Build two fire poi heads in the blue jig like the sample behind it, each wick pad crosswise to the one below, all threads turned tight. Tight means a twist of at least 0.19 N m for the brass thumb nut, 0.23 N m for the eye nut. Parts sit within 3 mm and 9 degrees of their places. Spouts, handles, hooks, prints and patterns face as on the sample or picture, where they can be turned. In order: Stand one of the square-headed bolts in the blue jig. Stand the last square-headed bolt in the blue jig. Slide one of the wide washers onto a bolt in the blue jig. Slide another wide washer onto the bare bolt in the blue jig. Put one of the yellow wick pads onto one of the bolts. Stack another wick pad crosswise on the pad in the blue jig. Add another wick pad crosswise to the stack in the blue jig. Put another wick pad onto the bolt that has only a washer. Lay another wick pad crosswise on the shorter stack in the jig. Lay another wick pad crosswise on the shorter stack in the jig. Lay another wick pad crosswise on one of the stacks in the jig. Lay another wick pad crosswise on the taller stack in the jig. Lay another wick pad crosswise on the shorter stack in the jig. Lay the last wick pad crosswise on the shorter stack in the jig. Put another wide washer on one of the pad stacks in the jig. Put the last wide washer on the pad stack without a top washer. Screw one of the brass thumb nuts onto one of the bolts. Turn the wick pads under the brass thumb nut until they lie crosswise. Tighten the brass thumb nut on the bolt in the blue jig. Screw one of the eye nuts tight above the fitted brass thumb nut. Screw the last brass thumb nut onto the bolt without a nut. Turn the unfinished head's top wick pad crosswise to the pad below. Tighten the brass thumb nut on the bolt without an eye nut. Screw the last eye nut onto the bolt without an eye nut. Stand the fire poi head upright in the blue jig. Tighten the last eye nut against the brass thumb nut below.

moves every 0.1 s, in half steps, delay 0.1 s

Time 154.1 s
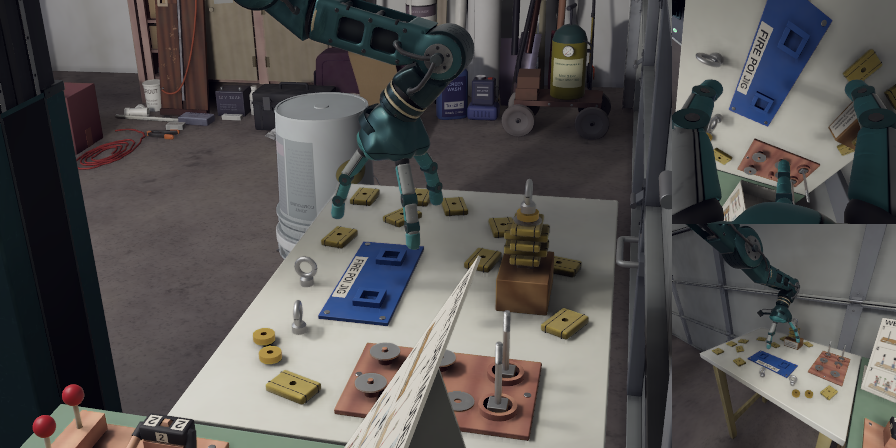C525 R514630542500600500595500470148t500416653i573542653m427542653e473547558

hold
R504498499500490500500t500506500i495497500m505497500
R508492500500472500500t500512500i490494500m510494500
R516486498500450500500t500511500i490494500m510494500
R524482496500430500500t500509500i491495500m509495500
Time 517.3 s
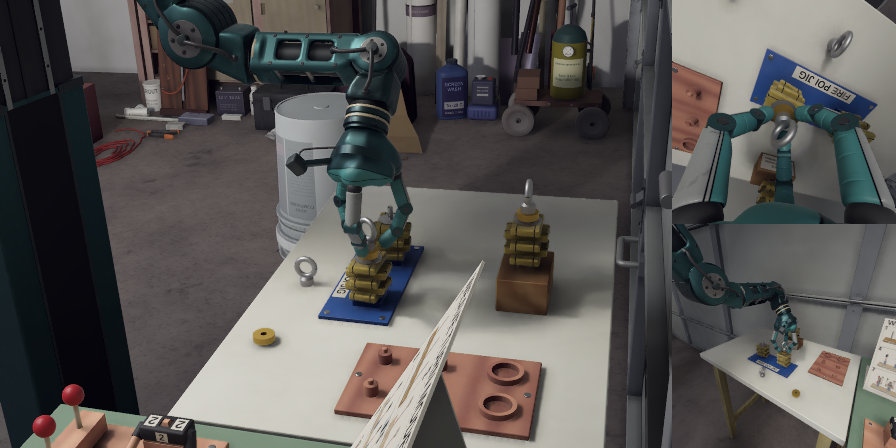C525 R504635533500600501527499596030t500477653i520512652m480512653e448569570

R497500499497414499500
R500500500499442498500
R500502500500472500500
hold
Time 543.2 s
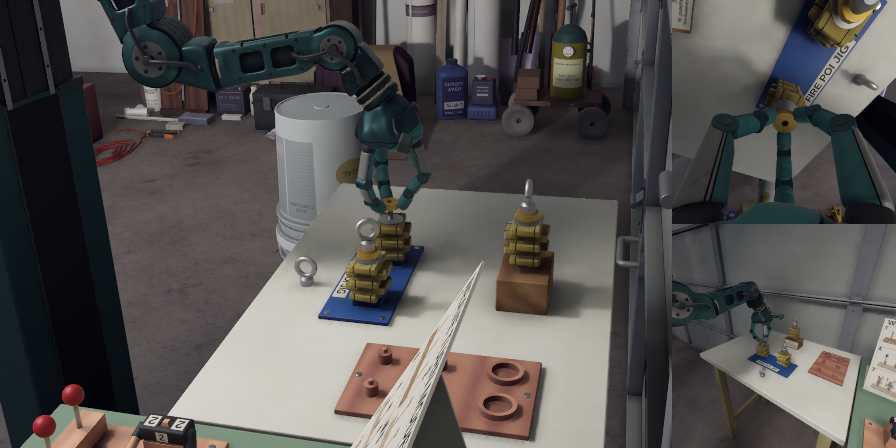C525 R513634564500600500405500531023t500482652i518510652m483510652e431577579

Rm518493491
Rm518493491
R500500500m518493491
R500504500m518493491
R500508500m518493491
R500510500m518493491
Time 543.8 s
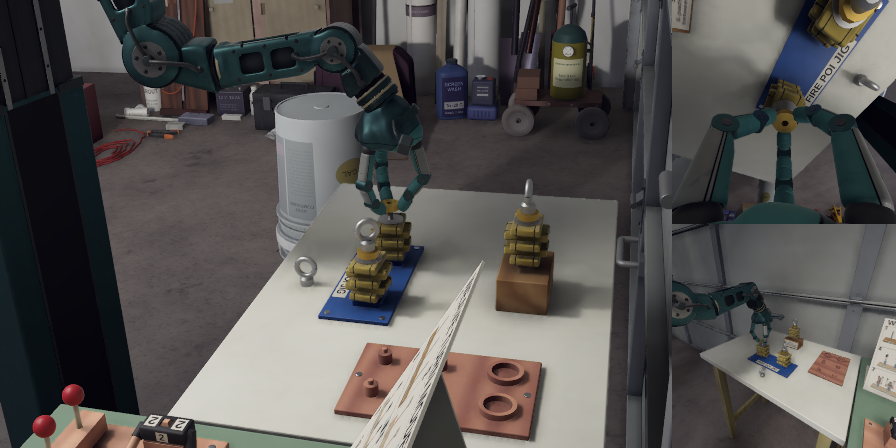C525 R513635564500600500405500531023t500482652i518510652m483510652e431577580

R500510500m518493491
Rm518493491
Rm518493491
Rt501513494m518493491
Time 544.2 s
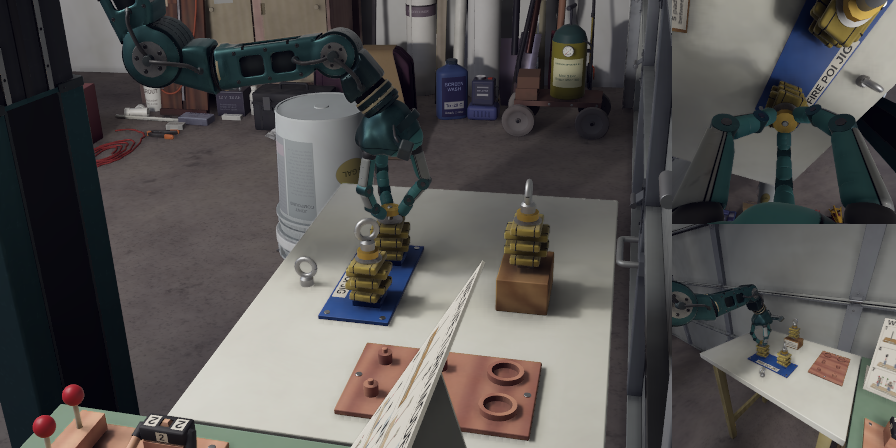C525 R513636564500600500405500531023t500482652i518510652m483510652e431577580

Rt501513494m518493491
R500502500500504500500t501512494m517494492
R500502500500528500500t501511495i483490490m516495493
R499502498500556500500t501511495i484490491m515495493
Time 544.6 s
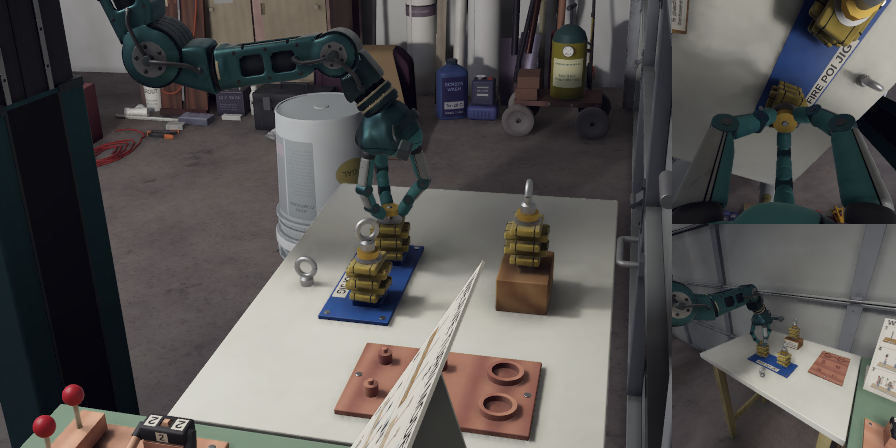C525 R513636564500600500406500534023t500481652i518510652m483510652e431577580

R499504498500584500500t501510495i484491491m514496493
R500504500498602501500t501510496i485491492m514496494
R502502499498612501500m514496494
R501502497500616500500t501510496m513496495
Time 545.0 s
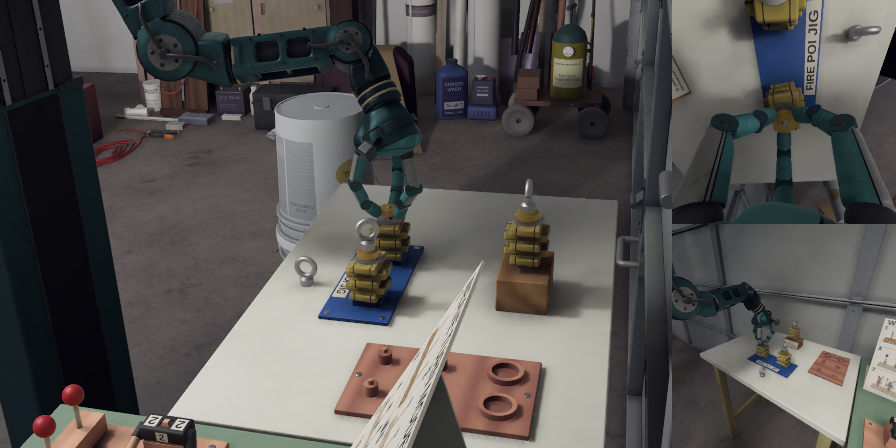C525 R513637564500600500444500583023t500481652i518510652m483510652e436576582

R501502497500616500500m513496495
R500502500501616502500i486492493m513496495
R500502500501618502500t501509496m513496495
R499502498501618502500m513496495
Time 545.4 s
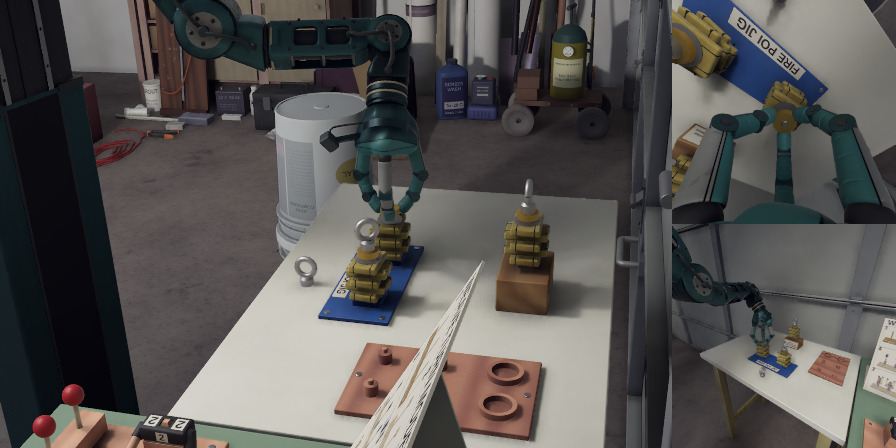C525 R513637564501600500535499594023t500481652i518510652m482510652e454566582

R499502498500616500500m513496495
R497502499500616500500m513496495
R498502501502616499500m513496495
R498502501504618498500m513496495
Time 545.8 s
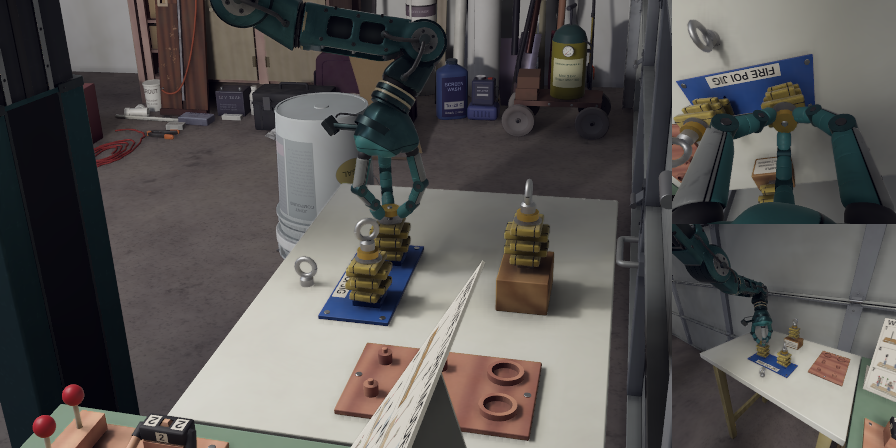C525 R512637564502600499589499545023t500481652i518510652m482510652e464557579

R497502499504618500500m513496494
R498502501504618500500m513496494
R498502501504618500500m513496494
R498502501504616498500m513496495
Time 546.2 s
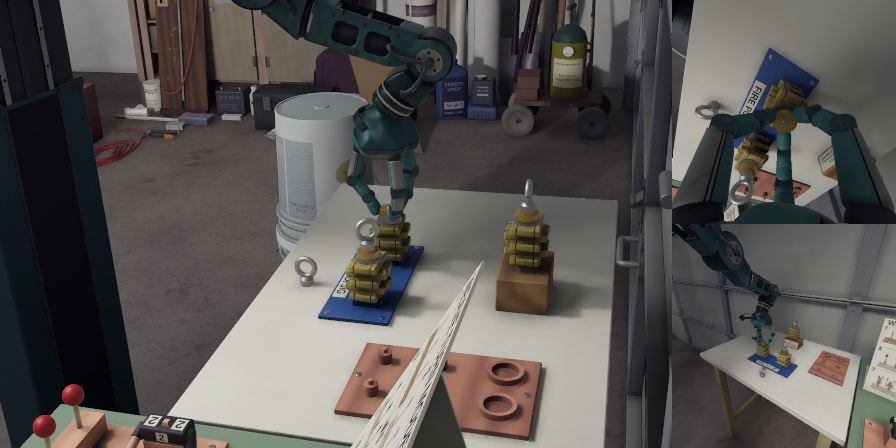C525 R512637564501600499593498463023t500481652i518510652m483510652e470550571

R499502503502616499500m513496495
R501502502503618501500m513496495
R501504502504618500500m513496494
R501504502502618499500m513496494
